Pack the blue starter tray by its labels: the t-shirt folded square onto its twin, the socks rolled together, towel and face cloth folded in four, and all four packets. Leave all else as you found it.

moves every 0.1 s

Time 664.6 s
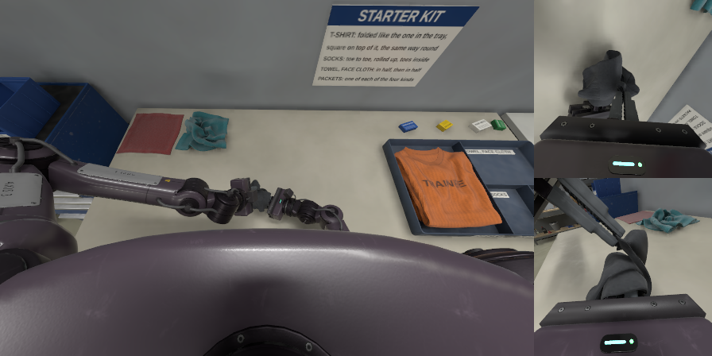C563 R483668316411528536539506592004e564621224 L485651316530578555490445583003e388568290 E500563

L503501489508499496500
L502502490508499496500e526502522
L501503491508499497500e526518514
L500504491508499497500e518532500
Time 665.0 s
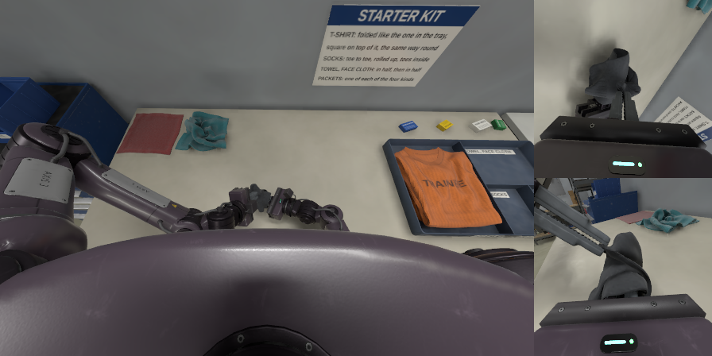C563 R483668316411528536539506592004e564621224 L485652311533569565486436575003e397570297 E500563

L500503492508499498500e512534493
L500502493506499498500e509526493
L500501496
hold
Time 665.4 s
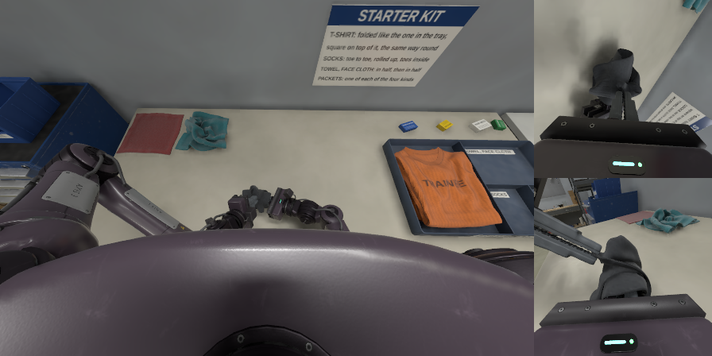C563 R483668316411528536539506592004e564621224 L485654309534563570484431570003e401581295 E500563

L501499499501500500500
L501499499
hold
hold
hold
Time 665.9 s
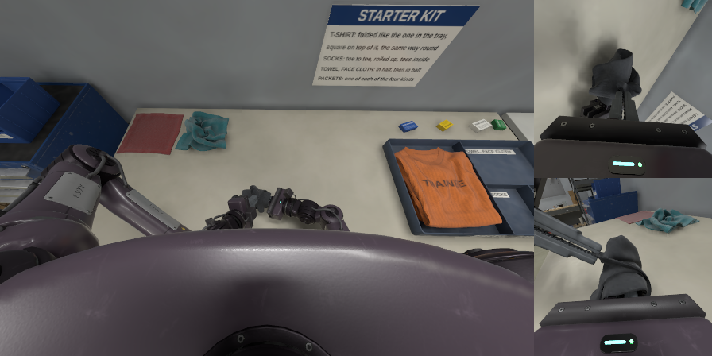C563 R483668316411528536539506592004e564621224 L485654309534562570484430570003e402582295 E500563

hold
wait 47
L501506495501500499500e499511492
L501513492503500498500e499522484
L500517491505500497500e501526480
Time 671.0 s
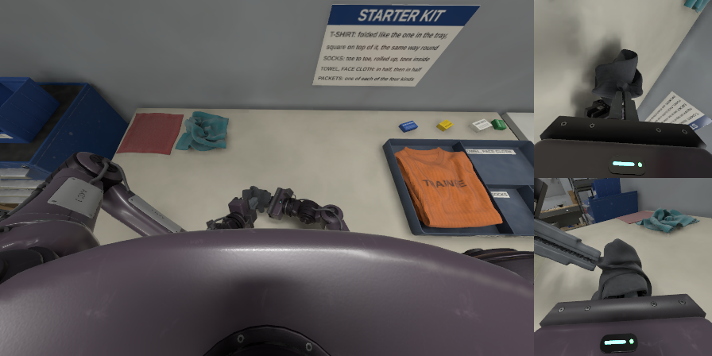C563 R483668316411528536539506592004e564621224 L485657307535561572483429568003e401586292 E500563

L500515491506500497517e500524479
L499506491504500499500e497516482
L496497490502500500524e492507486
L491490486e483503482
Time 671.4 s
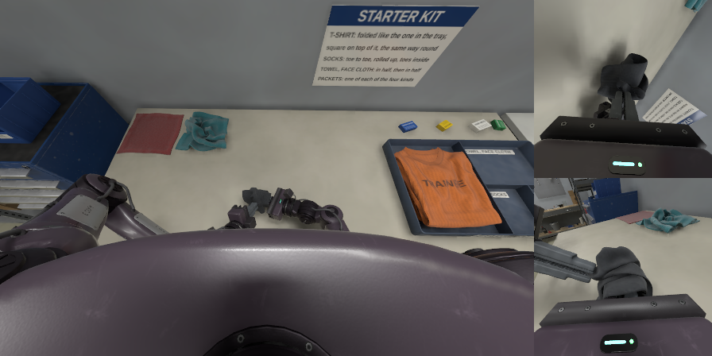C563 R483668316411528536539506592004e564621224 L485660304536555575481425564003e400594284 E500563

L486486483499500500531e475499476
L485484487496502502500e470488479
L488484494493504503538e468474487
L492484500490505504500e467464490
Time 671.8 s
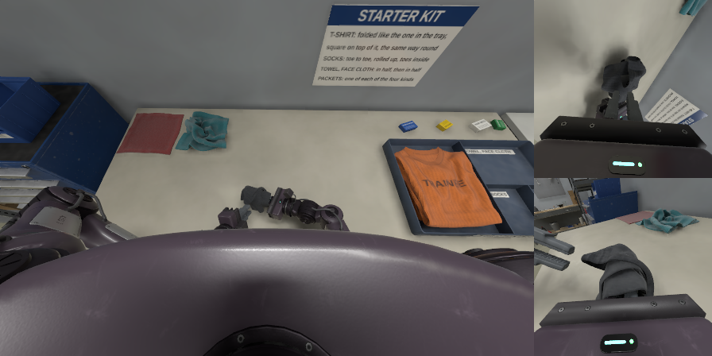C563 R484668316411528536539506592004e564621224 L479654299537560571485429569020e388589276 E500563

L494485504488506506528e467458489
L496487504488506506500
L498489503490506504500
L498491503491505504507
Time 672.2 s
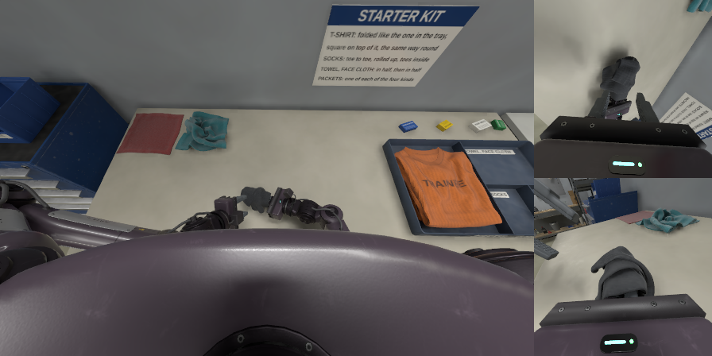C563 R483668316411528536539506592004e564621224 L477648301537574556496440580048e377572271 E500563

L498493503491505504500
L498494504491505504500
L497495505491505505507e504483516
L497496506490506506500e511484526
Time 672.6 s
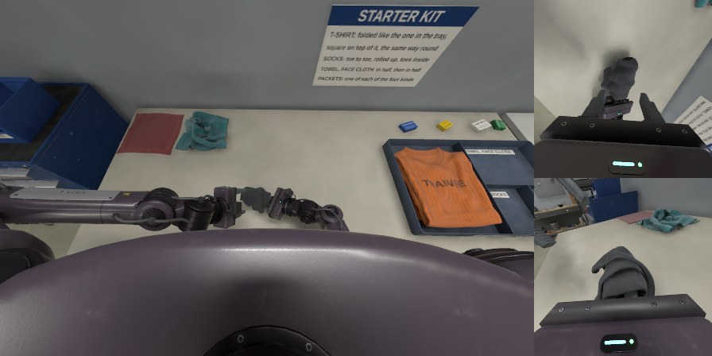C563 R484668316411528536539506592004e564621224 L476645304536582544505451587062e375563274 E500563

L498498508488506507507
L498500510486507508500
L500501510486508508506
L501502511487508507500
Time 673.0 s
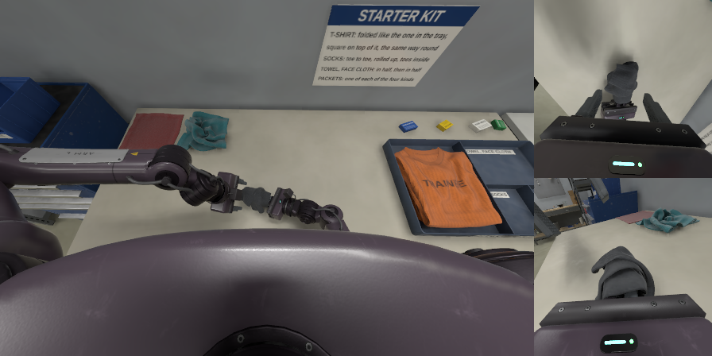C563 R483668316411528536539506592004e564621224 L475644308531592524519469593075e382557286 E500563

L501503513487508507507
L500505514487509507500
L501505516487508507503
L501506514489507506500
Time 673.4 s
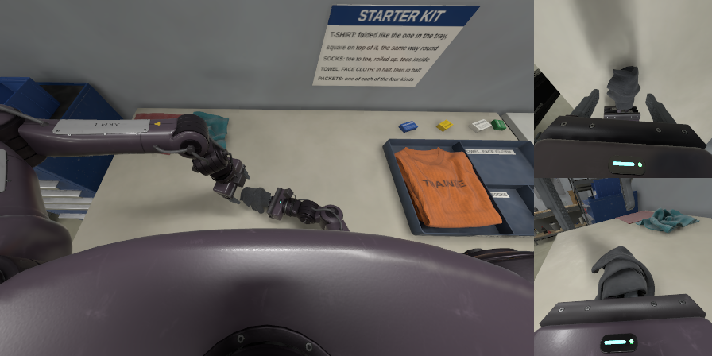C563 R483668316411528536539506592004e564621224 L475646314524597504531488594085e391555296 E500563

L502505510492505504500
L501503505496503502500
L500500501499501501500
hold
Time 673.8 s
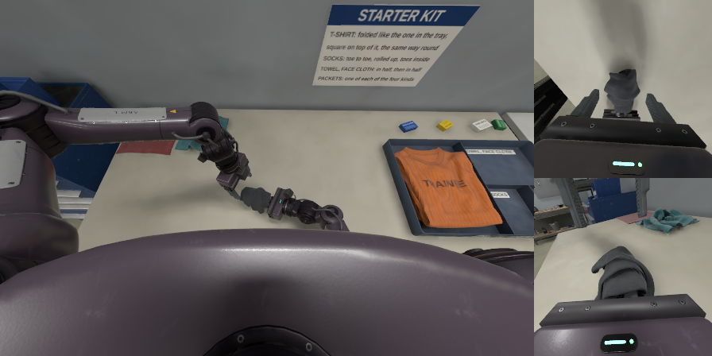C563 R483668316411528536539506592004e564621223 L475648318519598493538500593085e396555300 E500563

hold
hold
hold
L501507499
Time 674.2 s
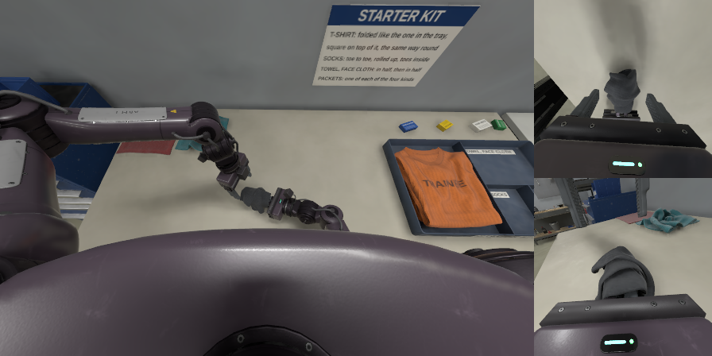C563 R483668316411528536539506592004e564621224 L475648318518598493537500593085e397555300 E500563

L503515499500500500507
L504523499
L505528499e511513505
L506531499e512514505
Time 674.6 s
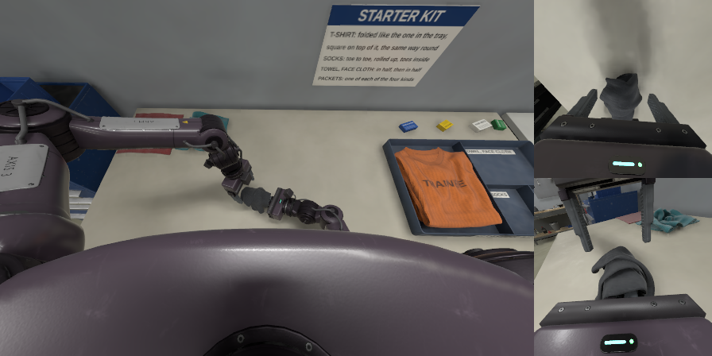C563 R483668316411528536539506592004e564621224 L476658318518598492537500593092e400560302 E500563

L506531499e512515504
L506531498
L506530496
L505524496
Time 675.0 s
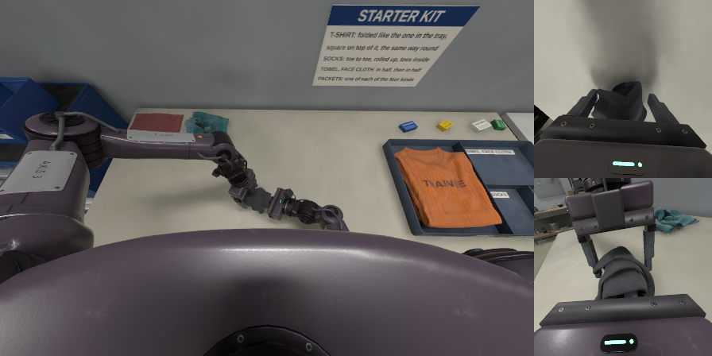C563 R483668316411528536539506592004e564621224 L479673317518598492537500593092e405567303 E500563

L503517497
L502509498
hold
hold
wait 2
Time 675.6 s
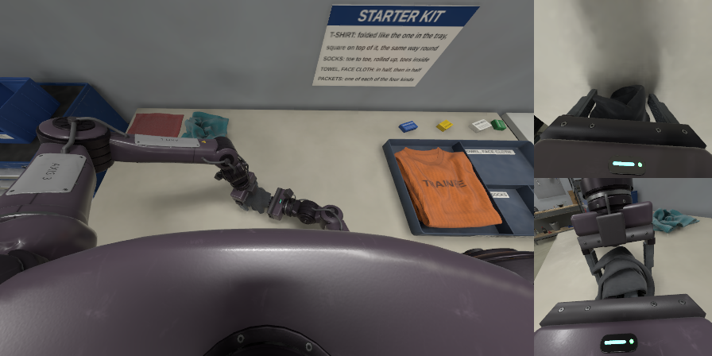C563 R483668316411528536539506592004e564621224 L480677317518598493537500593092e406570303 E500563

hold
L499499500
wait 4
L500500499500500500496
hold
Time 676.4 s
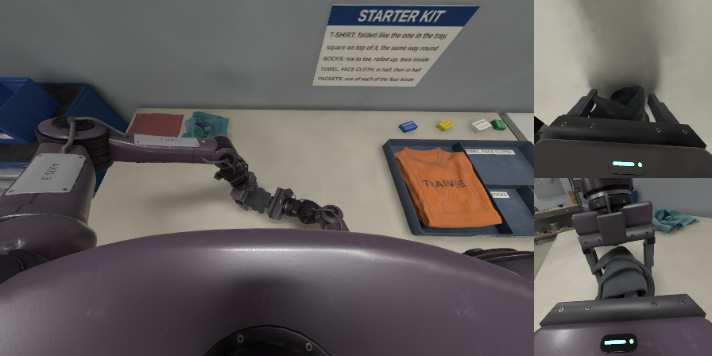C563 R483668316411528536539506592004e564621224 L480677317518598493537500593092e406570303 E500563

L500499499500500500496
L500499499500500500496
hold
hold
hold
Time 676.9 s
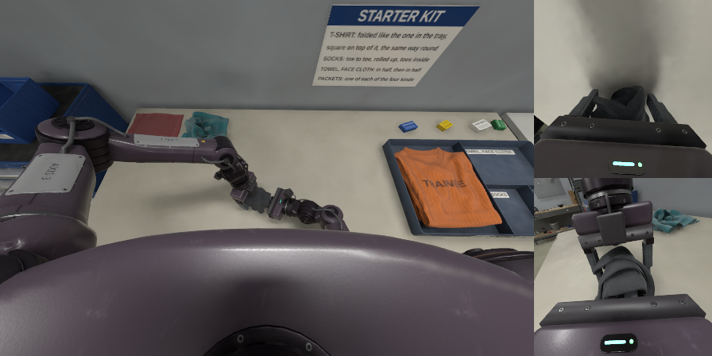C563 R483668316411528536539506592004e564621224 L480677317519598493537500593088e406570303 E500563

hold
L501499499500500500496
hold
L500500499500500500496
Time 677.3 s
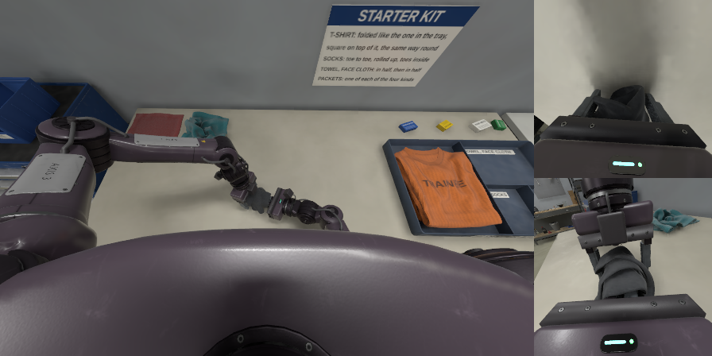C563 R483668316411528536539506592004e564621224 L480676317519598492537500593080e406570303 E500563

hold
L500499499500500500496
L500499499
hold
hold
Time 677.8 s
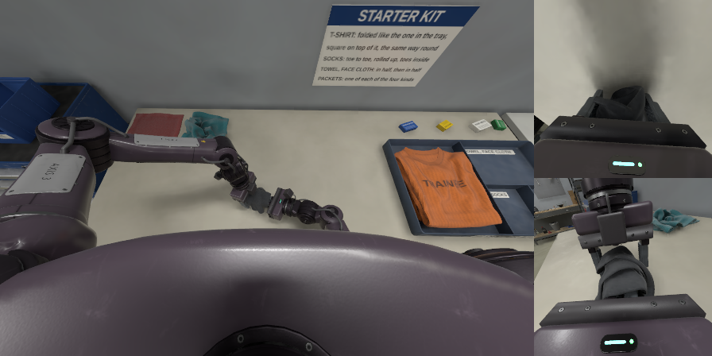C563 R483668316411528536539506592004e564621224 L480677317519598492537500593072e406570303 E500563

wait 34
L500499499500500500496
hold
L500499499501500500496
hold
L500500499500500500505
L501500499500500500505
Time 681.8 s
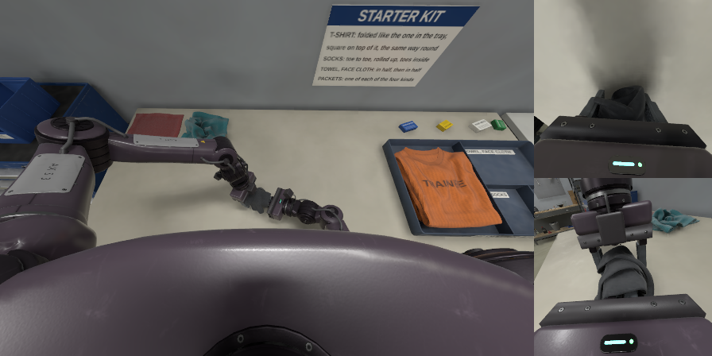C563 R483668316411528536539506592004e564621224 L480677317519598493537500593066e406570303 E500563

L501500499500500500505
L500499499500500500505
L500499499500500500505
L500499499500500500505
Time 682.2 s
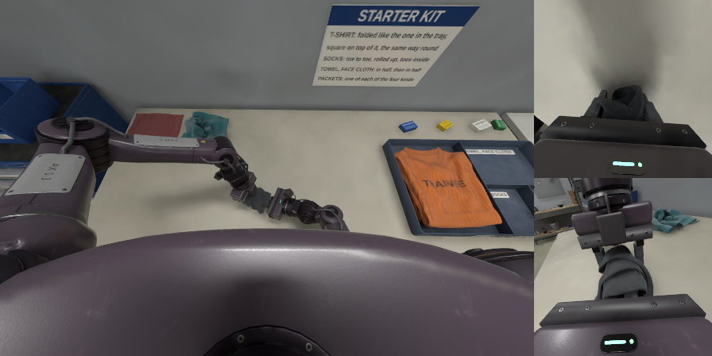C563 R483668316411528536539506592004e564621224 L480677317519598493537500593056e406570303 E500563

L500499499500500500505
hold
hold
L500500499
L500500499500500500496
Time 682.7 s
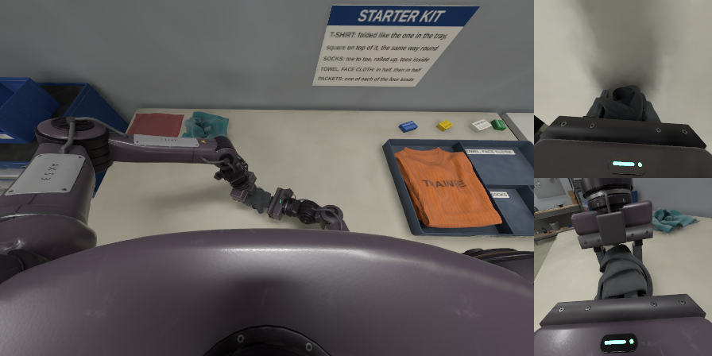C563 R483668316411528536539506592004e564621224 L480677317519598493537500593052e406570303 E500563

hold
L500499499500500500496
hold
L500499499500500500496
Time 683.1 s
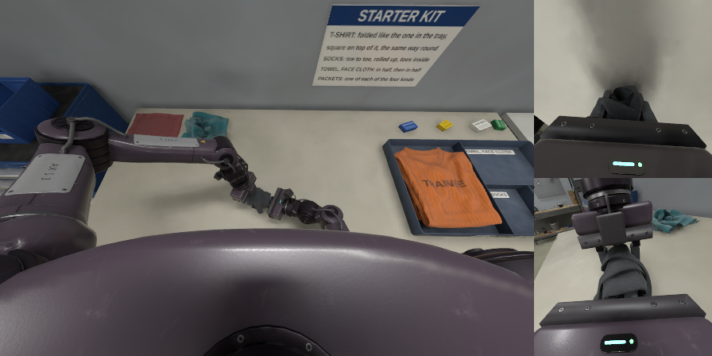C563 R483668316411528536539506592004e564621224 L480677317519598493537500593044e406570303 E500563

hold
L500500499500500500496
hold
L501499499500500500496
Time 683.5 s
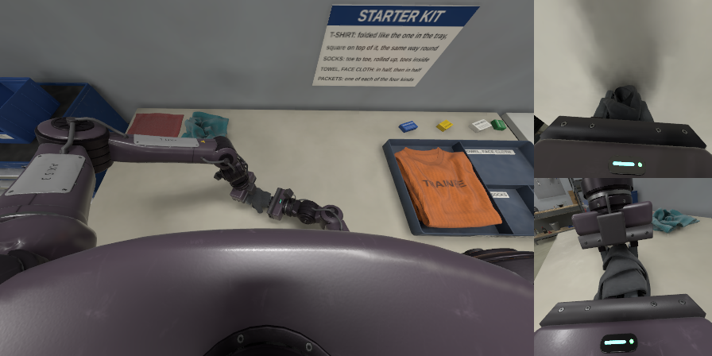C563 R483668316411528536539506592004e564621224 L480677317519598492537500593036e406570303 E500563

L501499499
L500499499500500500497
hold
hold
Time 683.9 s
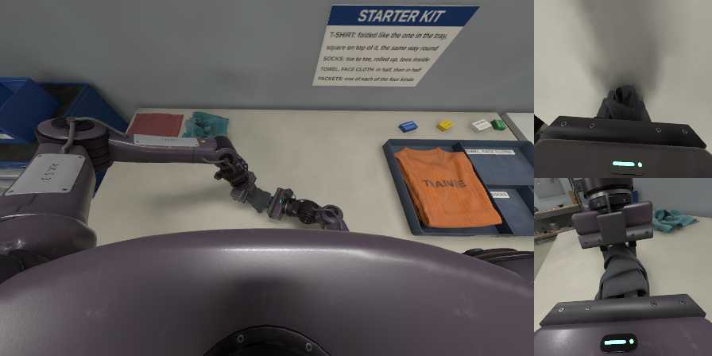C563 R483668316411528536539506592004e564621224 L480677317519598492537500593030e406570303 E500563

hold
L500500499501501500496
hold
L500499499500500500496
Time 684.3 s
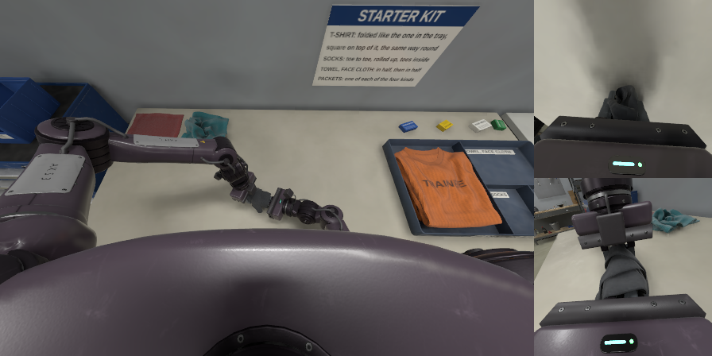C563 R483668316411528536539506592004e564621224 L480677317519598493538500592023e406570303 E500563

L501499499
L501499499500500500496
hold
L500499499500500500497
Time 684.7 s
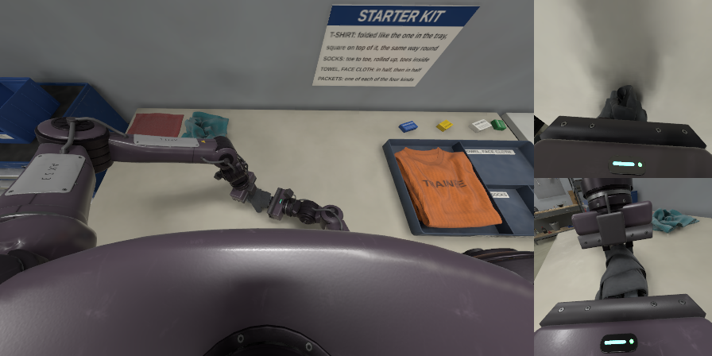C563 R484668316411528536539506592004e564621224 L480677317519598493538500593019e406570303 E500563

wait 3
R500500499500500500510
R500500499500500500504
R500500499500500500509 L501500499500500500496
L501500499500500500505
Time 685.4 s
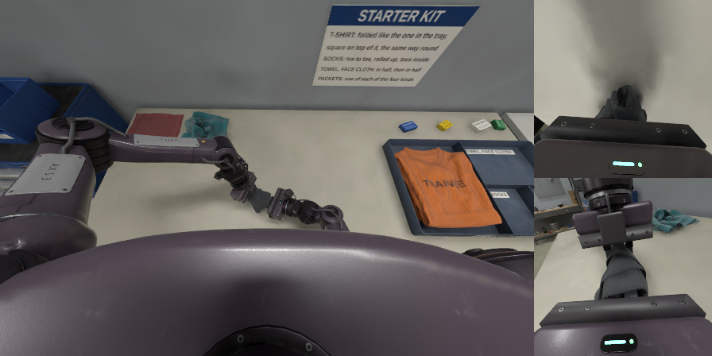C563 R484668316411528536539506592004e564621224 L480677317519598492538500593019e406570303 E500563

hold
L500499499
hold
hold
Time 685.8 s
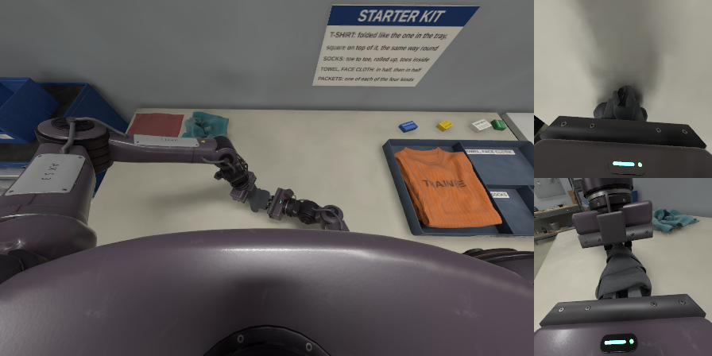C563 R484668316411528536539506592012e564621224 L480677317519598492538500593016e406570303 E500563

hold
hold
hold
R499499500500500500507
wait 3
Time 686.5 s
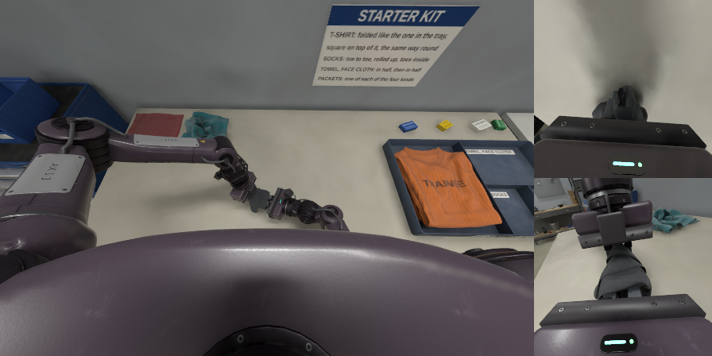C563 R483668316411528536539506592012e564621224 L480677317519598492538500593016e406570303 E500563

hold
hold
hold
hold
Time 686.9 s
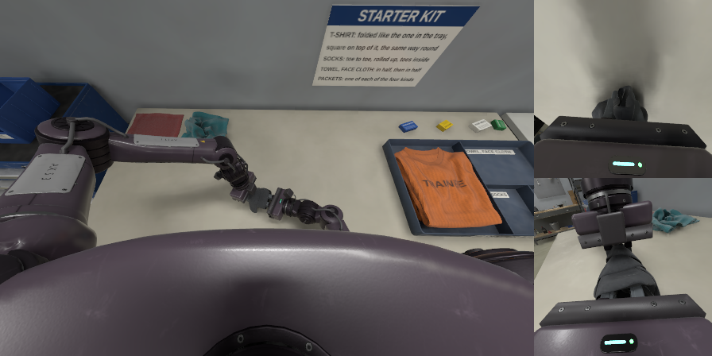C563 R483668316411528536539506592018e564621224 L480677317519598492538500593016e406570303 E500563

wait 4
R500499499500500500493
hold
Re495501500
R500500499500500500504
hold
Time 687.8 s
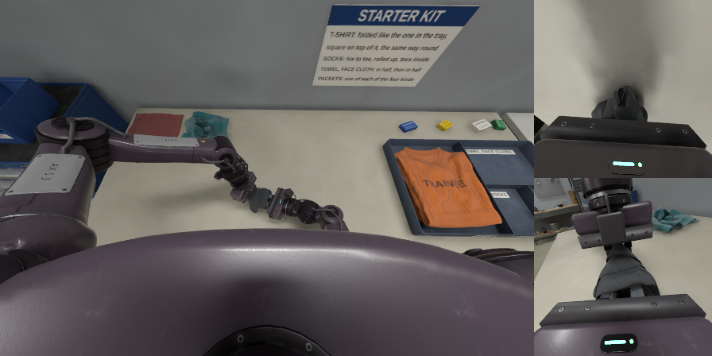C563 R484668316411528536539507592018e563621223 L480676317519598492538500593016e406570303 E500563

hold
hold
L501499499500500500490
R501499498
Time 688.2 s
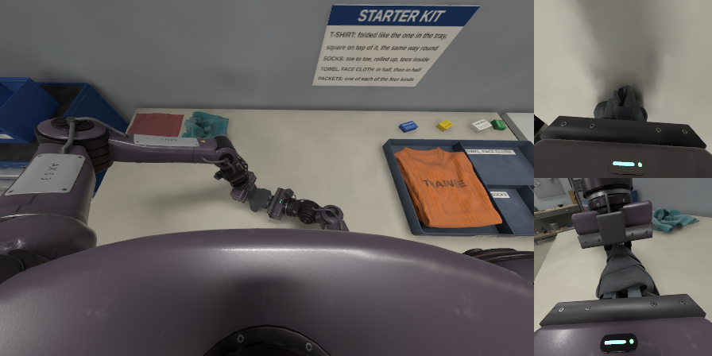C563 R484668316411528536539507592012e563621223 L480676317519598492538500593015e406570303 E500563

R504498497e497500498
R506497496e495500497
R507497496e496500497
R506498496e496500498 L499500499501500501504
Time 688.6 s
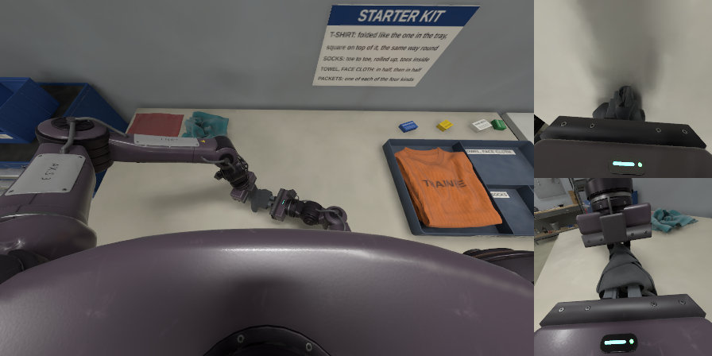C563 R486667314411528536539506592012e562620221 L480676317519598492538500593010e406570303 E500563

Re497500500
R501499499 L500500499500500500500
hold
L500499500
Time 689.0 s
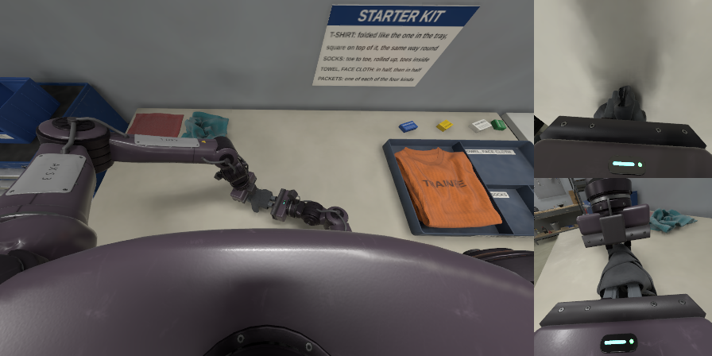C563 R487667314411528536539507592012e561620221 L480677317518598493538500593015e406570303 E500563

hold
L500500499
L500500498
hold
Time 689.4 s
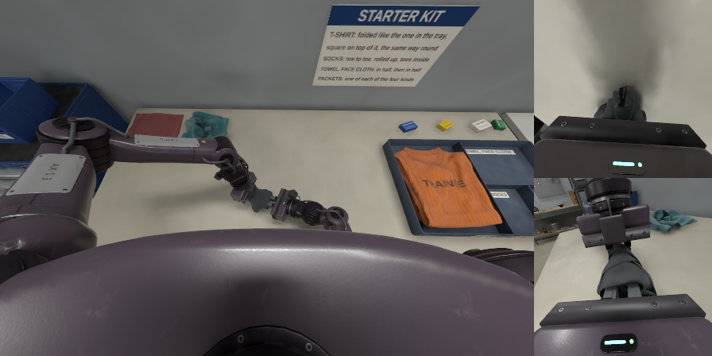C563 R487667314411528536539507592012e561620221 L480677317518598493538500593015e406570303 E500563

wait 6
L500499499500500500495
hold
hold
hold
hold
L500500499500500500497
hold
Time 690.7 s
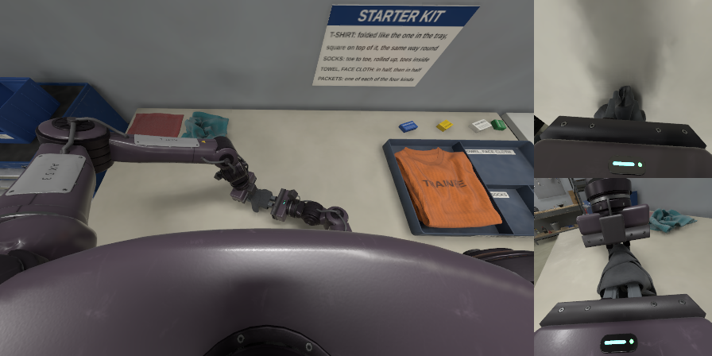C563 R487667314411528536539507592012e561620221 L480677317519598492538500593012e406570303 E500563

L500499499500500500497
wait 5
R502499498
R504498497e495500499
R506498497e493500498
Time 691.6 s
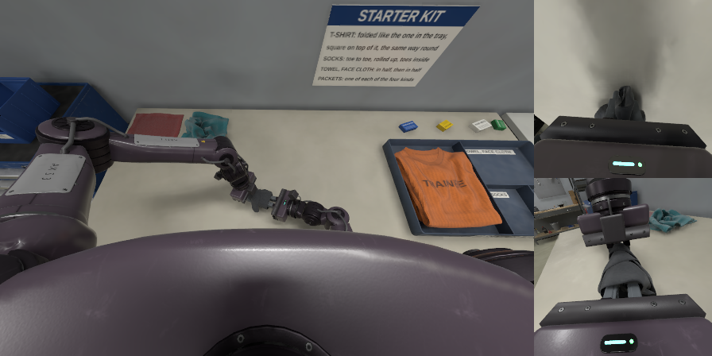C563 R488667314411528536539507592012e560620220 L480677317518598492538500593012e406570303 E500563

R506498496e494500498
R507497496e496500498
R508497496e496500498
R508498496e496500499
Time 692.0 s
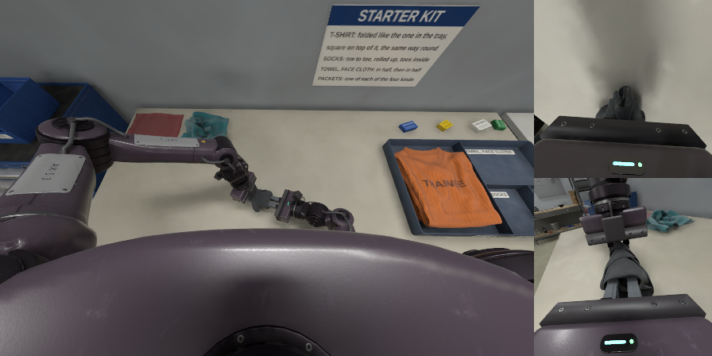C563 R490666313411528536539506592012e558620219 L480677317519598492538500593012e406570303 E500563

R507498496e496500499
R506498497e498500499
R505498498
hold
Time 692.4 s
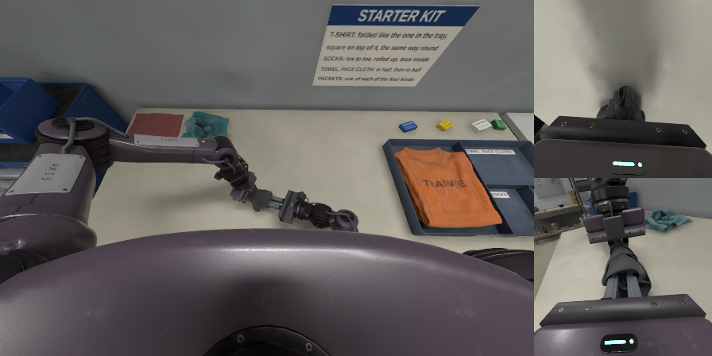C563 R493665312411528536539507592012e557620217 L480676317519598492538500593012e406570303 E500563

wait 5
R500500499
hold
hold
hold
R500499499500500500506
hold
hold
hold
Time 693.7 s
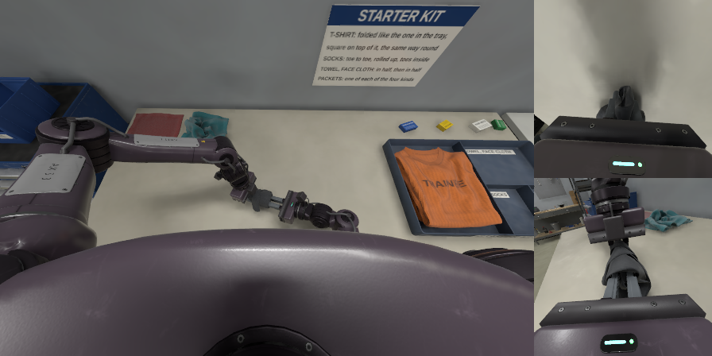C563 R493665312411528536539507592012e557620217 L480676317519598492538500593012e406570303 E500563

hold
hold
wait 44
R501499499
R503499498
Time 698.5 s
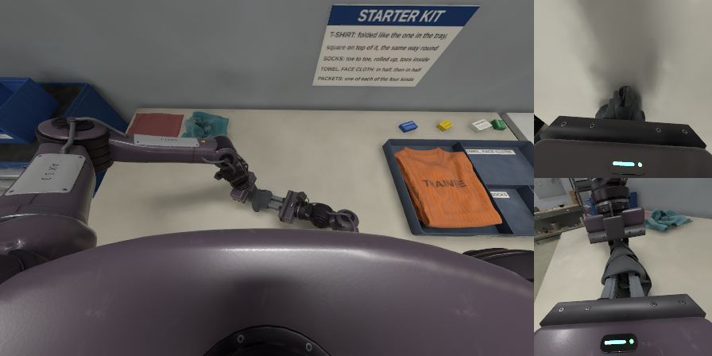C563 R493665312411528536539507592018e557620217 L480676317519598492538500593012e406570303 E500563

R505498497
R507497496
R507497496
R506498497
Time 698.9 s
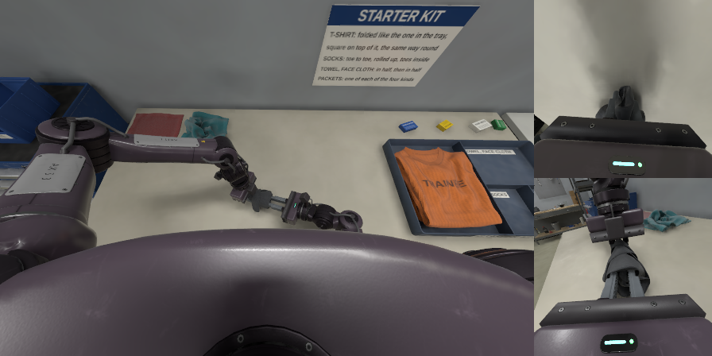C563 R496664311411528536539507592018e558619216 L480676317519598492538500593012e406570303 E500563

R504498498
hold
hold
hold
R503499497
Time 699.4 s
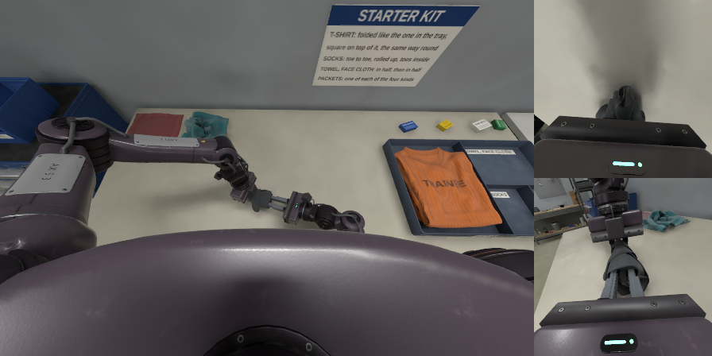C563 R497664310411528536539507592018e559619216 L480676317519598492538500593012e406570303 E500563

R506498496
R510496495
R513496494501500500507
R514496494503499500500
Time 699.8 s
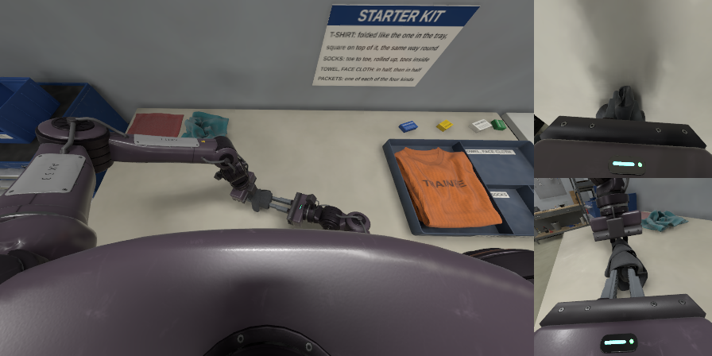C563 R500663309411528536539506592018e561618214 L480676317519598492538500593012e406570303 E500563

R513496494505498499517
R513496493506498498500
R513496493507498499523
R514497494508498499500 L500500499
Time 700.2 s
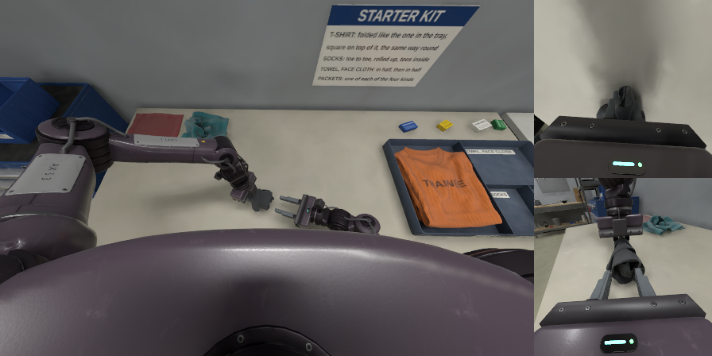C563 R507661306411527536537497593045e565617212 L480676317518598492538500593012e406570303 E500563

R514498494508498498505
R511498494506498499500
R507498496504499499500
R503499498
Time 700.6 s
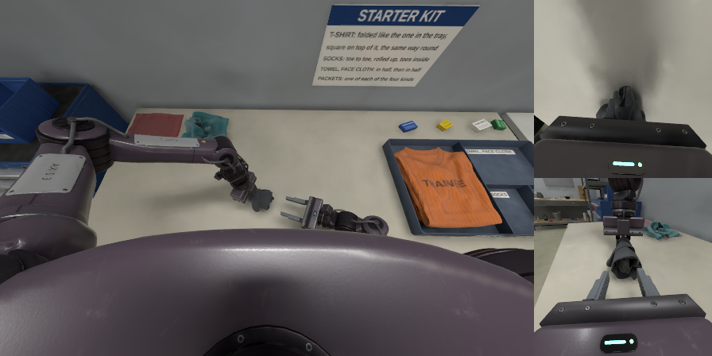C563 R512661304410525536534488593050e568616211 L480677317518598492538500593012e406570303 E500563

R501499499501500500500
hold
hold
hold
R498503500500500500490
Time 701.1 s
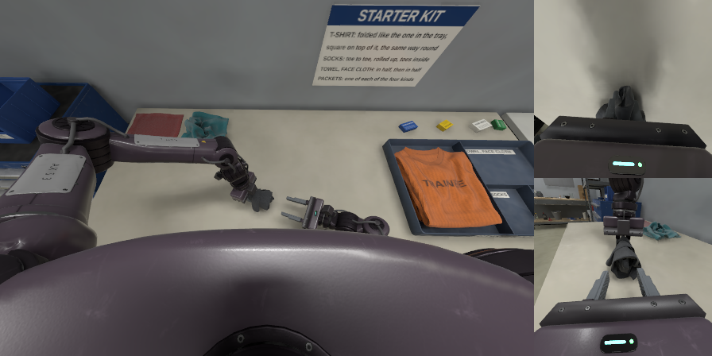C563 R512661304410525536534487593050e568615211 L480677317518598492538500593012e406570303 E500563

R497506502499500500470
R495508504498501501500
R492509506498501501460
R490509506498500501469
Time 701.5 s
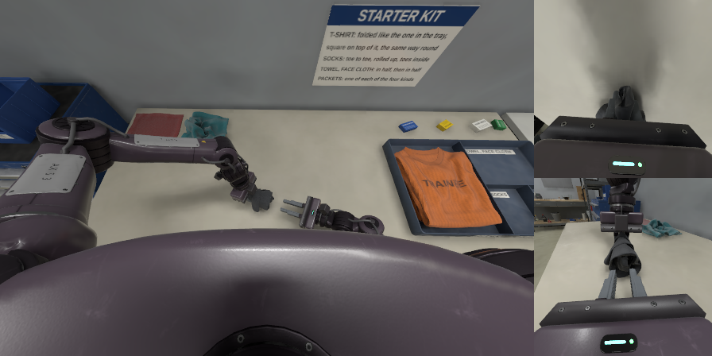C563 R510664306410525537535490593016e567617214 L480677317518598492538500593012e406570303 E500563

R489507506498500501500
R487506505
R486505505 L500499499
R487504504
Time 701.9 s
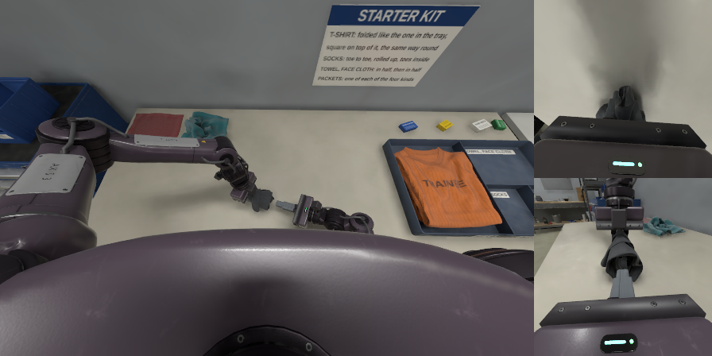C563 R505667309410524536535492593000e565619217 L480677317518598492538500593012e406570303 E500563

R489502503
hold
R499500500
hold
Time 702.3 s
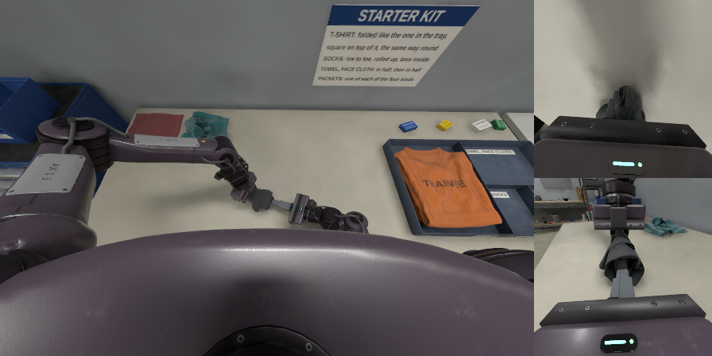C563 R502668310410525536535492593000e563619218 L480677317518598492538500593012e406570303 E500563

hold
R495501501
R490502503
R486503504
